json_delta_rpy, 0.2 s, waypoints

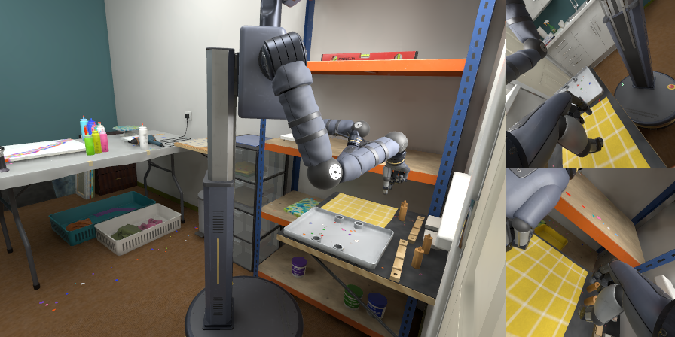R 523 -60 121, 1 0 -100, 67 74 1, 32, tips 15 15 125, 15 80 126, 6 44 75, -10 40 66, -22 39 60. L 387 63 120, 0 -1 -100, 67 74 -1, 32, tips 15 -15 124, 15 -79 125, 6 -44 74, -10 -40 66, -21 -39 60. Base. Camera -49 -1012 482, 6 95 -29, 100 -5 4

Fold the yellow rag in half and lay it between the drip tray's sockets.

{"right": {"position": {"x": -2.0, "y": 1.9, "z": -27.1}, "thumb": {"thumb_x": 0.1, "thumb_y": -0.1, "thumb_z": 0.0}, "index": {"index_x": 0.0, "index_y": 0.2, "index_z": 0.0}, "middle": {"middle_x": 0.0, "middle_y": 0.0, "middle_z": 0.1}, "ring": {"ring_x": -0.1, "ring_y": 0.1, "ring_z": -0.7}, "little": {"little_x": 0.2, "little_y": 0.1, "little_z": 0.0}}, "left": {"position": {"x": -2.0, "y": 0.9, "z": -27.1}, "rotation": {"roll": 0.0, "pitch": 0.1, "yaw": 0.0}, "grip": 0.34, "thumb": {"thumb_x": 0.2, "thumb_y": -0.1, "thumb_z": 0.0}, "index": {"index_x": 0.0, "index_y": -0.2, "index_z": 0.0}, "middle": {"middle_x": 0.0, "middle_y": 0.0, "middle_z": -0.7}, "little": {"little_x": 0.3, "little_y": -0.1, "little_z": 0.1}}, "base": {"forward": 0.2, "left": 0.0, "turn_left": 0.0}}
